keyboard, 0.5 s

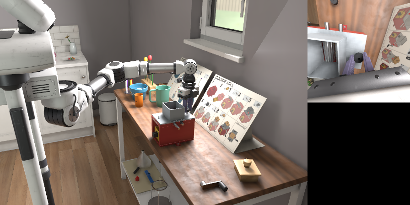R 170 561 1246, -1 100 -1, 75 2 66, 25. Base. Camera 716, 0 39 92, 100 1 0

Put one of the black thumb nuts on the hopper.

> a1 f3 w1 x25
